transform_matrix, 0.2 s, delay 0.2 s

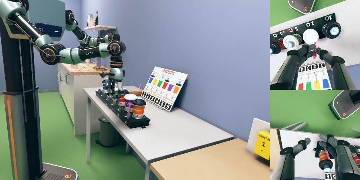R 609 -165 204, 0 0 -100, -78 62 0, 24, tips 0 -21 146, 12 20 146, -12 20 147. L 386 401 265, 1 0 -100, -37 93 0, 1, tips 0 10 146, 12 -6 146, -12 -11 147. Base. Camera 886 -965 459, -21 95 -24, 97 24 7
right matrix: -0.621 -0.784 0.003 0.609 -0.784 0.621 0.003 -0.165 -0.004 -0.001 -1.000 0.204; gripper: 0.024; thumb: 0.000 -0.021 0.146; index: 0.012 0.020 0.146; middle: -0.012 0.020 0.147
left matrix: -0.927 -0.374 0.006 0.386 -0.374 0.927 0.004 0.401 -0.007 0.001 -1.000 0.265; gripper: 0.001; thumb: 0.000 0.010 0.146; index: 0.012 -0.006 0.146; middle: -0.012 -0.011 0.147
base: 0.000 0.000 0.000

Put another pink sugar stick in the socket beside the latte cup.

right matrix: -0.621 -0.784 0.002 0.610 -0.784 0.621 0.001 -0.164 -0.002 -0.001 -1.000 0.203; index: 0.012 0.019 0.147
left matrix: -0.927 -0.374 0.005 0.386 -0.374 0.927 0.001 0.402 -0.005 -0.001 -1.000 0.264; gripper: 0.000; thumb: 0.000 0.007 0.145; index: 0.012 -0.007 0.146; middle: -0.012 -0.006 0.146
base: -0.038 -0.056 -0.001
